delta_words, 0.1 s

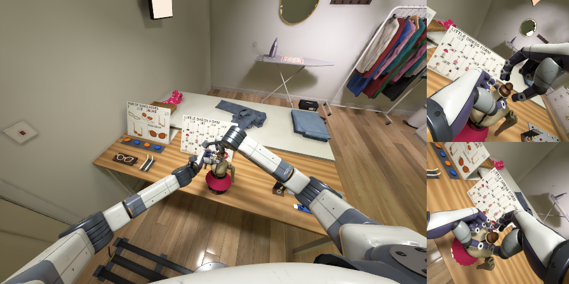R 35 550 463, 0 100 0, -23 0 97, 41, tips 15 19 124, 24 74 125, 6 75 125, -10 41 62, -21 39 57. L 26 590 461, 92 34 21, 22 1 -98, 18, tips 17 -24 124, 14 -69 125, 6 -45 63, -10 -43 56, -22 -42 51. Base. Head -8 46. Camera 894, 0 72 70, 100 0 0

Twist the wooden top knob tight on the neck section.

R up 37 away 1 tipaway 0 close 1t500500500i500500500m500500500r500500502l501500501 L down 2 away 2 tipnear 1 close 15t505475492i504523492m500501500r500500500l501501501 B500500500
